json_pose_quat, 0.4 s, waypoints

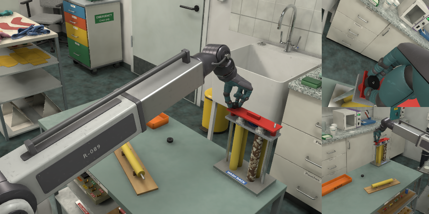R 807 235 271, 0 -1 -100, 100 0 0, 18, tips 15 30 122, 24 63 123, 7 64 123, -8 28 68, -16 31 58. Base. Camera 147 -568 818, 37 79 -49, 91 -41 2
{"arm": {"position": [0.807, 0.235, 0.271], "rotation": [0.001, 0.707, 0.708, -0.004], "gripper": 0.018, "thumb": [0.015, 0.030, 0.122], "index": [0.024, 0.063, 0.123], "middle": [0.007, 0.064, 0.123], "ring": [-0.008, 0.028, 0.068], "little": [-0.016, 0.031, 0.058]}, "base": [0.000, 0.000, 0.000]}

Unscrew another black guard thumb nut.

{"arm": {"position": [0.808, 0.235, 0.271], "rotation": [0.003, 0.346, 0.938, 0.000], "gripper": 0.004, "thumb": [0.019, 0.064, 0.105], "index": [0.021, 0.046, 0.117], "middle": [0.005, 0.045, 0.114], "ring": [-0.008, 0.028, 0.063], "little": [-0.016, 0.030, 0.057]}, "base": [0.000, 0.000, -0.001]}
